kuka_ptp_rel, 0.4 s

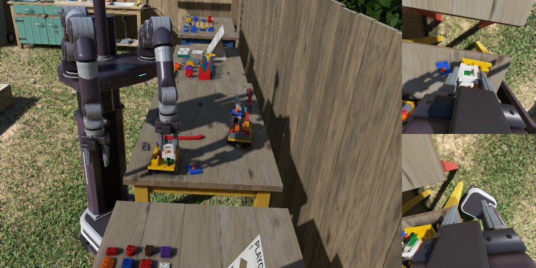R joints 20 35 48 95 -2 3 31, 344 -290 921, 0 0 -100, -75 -67 0, 56. L joints -29 70 -7 85 0 32 -19, 480 -48 958, 0 0 -100, -74 -67 0, 48. Torso joints 874. Base. Camera 1461 -848 1677, -63 63 -46, 69 72 4

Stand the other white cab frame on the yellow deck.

R: GRIP(55.5)
L: PTP_REL {A1 0.10, A2 2.63, A3 1.53, A4 -0.72, A5 0.03, A6 -3.45, A7 -0.13}
L: GRIP(38.1)
